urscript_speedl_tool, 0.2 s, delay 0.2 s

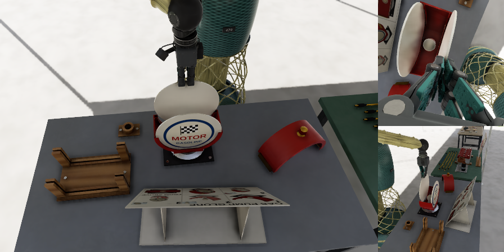R -5 582 588, 0 100 1, -11 -1 99, 4. Camera 913, 1 82 57, 100 -1 0

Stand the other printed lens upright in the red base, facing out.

speedl(in_tool([-0.002, -0.001, 0.087, 0.00, 0.00, 0.00]), a=5)
rq_move(255)
